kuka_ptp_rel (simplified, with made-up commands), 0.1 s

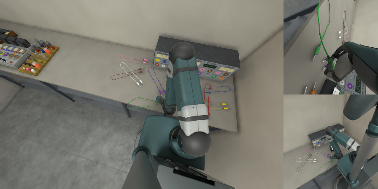R joints -21 65 144 -73 -57, 371 100 925, 48 -35 -80, 44 89 -13, 3, tips 18 33 106, 18 58 107, 6 45 63. Torso joints 850. Base. Camera -2 189 1778, 40 11 -91, 26 -96 0

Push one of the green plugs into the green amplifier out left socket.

PTP_REL {A1 3.11, A2 -2.89, A3 -0.45, A4 4.82, A5 -2.82}
GRIP(0.0)
SET_thumb({thumb_x 0.2, thumb_y 1.1, thumb_z -1.4})
